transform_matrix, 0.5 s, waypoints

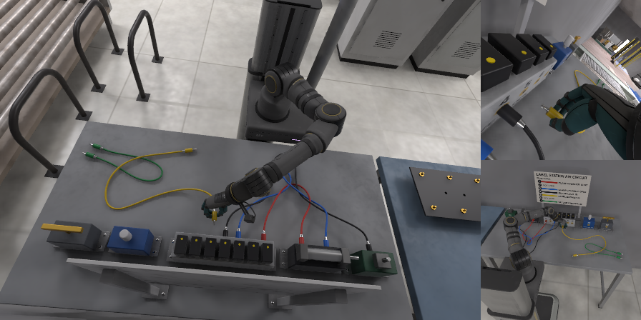R 547 -186 58, 13 0 -99, -1 -100 0, 10, tips 12 28 104, 20 51 105, 5 52 105. Base. Camera 805 -171 825, -52 6 -85, -7 99 11
matrix: 0.991 -0.006 0.131 0.547 -0.006 -1.000 0.000 -0.186 0.131 -0.001 -0.991 0.058; gripper: 0.010; thumb: 0.012 0.028 0.104; index: 0.020 0.051 0.105; middle: 0.005 0.052 0.105
base: 0.000 0.000 0.000

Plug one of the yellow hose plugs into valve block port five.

matrix: 0.989 -0.050 0.140 0.576 -0.050 -0.999 -0.002 -0.185 0.140 -0.005 -0.990 0.054; gripper: 0.000; thumb: 0.015 0.047 0.097; index: 0.018 0.043 0.102; middle: 0.004 0.043 0.101
